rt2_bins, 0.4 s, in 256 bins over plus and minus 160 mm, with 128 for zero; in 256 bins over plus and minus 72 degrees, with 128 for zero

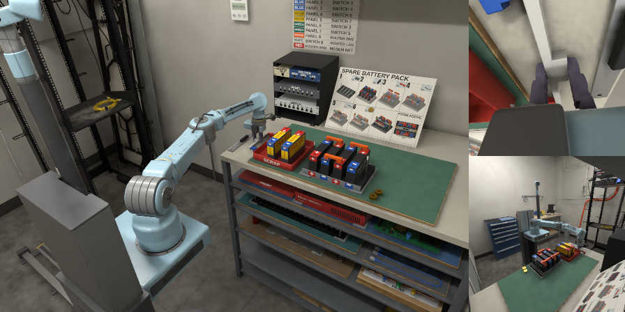R 769 79 16, -1 0 -100, 0 100 0, 24. Base. Camera -376 -724 836, 64 54 -54, 60 -80 -9

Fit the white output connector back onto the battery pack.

0 127 124 151 128 128 130 255 128 128 128
